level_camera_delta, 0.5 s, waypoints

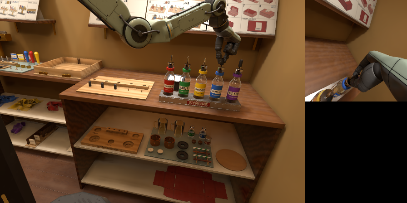R 357 183 860, 5 100 2, 91 -5 42, 3, tips 20 40 149, 22 69 150, 8 54 76, -13 52 67. Base. Camera 439, 2 45 89, 100 -4 0

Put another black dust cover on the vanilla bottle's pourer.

R500500500500500500506t500495500i499505500m500500500r500500500 B500500500
